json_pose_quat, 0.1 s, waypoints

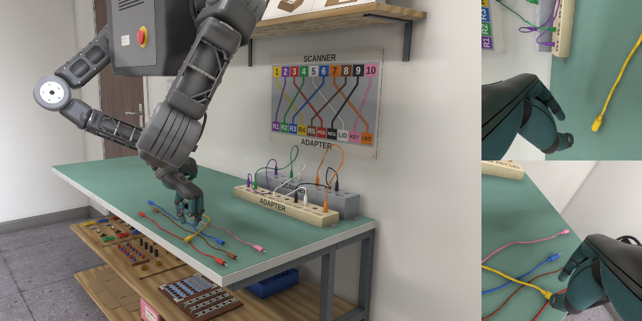R 27 -52 59, -1 0 -100, 45 -89 0, 12, tips 15 28 124, 15 65 125, 6 44 75, -10 40 66. L 206 294 75, 17 71 -68, -97 24 1, 12, tips 15 -28 124, 15 -66 125, 6 -43 74, -10 -40 66. Base. Camera -510 -971 444, 60 77 -20, 79 -61 0
{"right": {"position": [0.027, -0.052, 0.059], "rotation": [0.001, -0.973, -0.233, 0.006], "gripper": 0.012, "thumb": [0.015, 0.028, 0.124], "index": [0.015, 0.065, 0.125], "middle": [0.006, 0.044, 0.075], "ring": [-0.010, 0.040, 0.066]}, "left": {"position": [0.206, 0.294, 0.075], "rotation": [0.310, -0.563, 0.724, 0.250], "gripper": 0.012, "thumb": [0.015, -0.028, 0.124], "index": [0.015, -0.066, 0.125], "middle": [0.006, -0.043, 0.074], "ring": [-0.010, -0.040, 0.066]}, "base": [0.000, 0.000, 0.000]}

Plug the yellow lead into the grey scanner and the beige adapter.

{"right": {"position": [0.024, -0.056, 0.044], "rotation": [0.001, -0.972, -0.233, 0.003], "gripper": 0.013, "thumb": [0.015, 0.027, 0.124], "middle": [0.006, 0.043, 0.074]}, "left": {"position": [0.207, 0.294, 0.075], "rotation": [0.306, -0.564, 0.726, 0.247], "index": [0.015, -0.067, 0.125], "middle": [0.006, -0.043, 0.075]}}
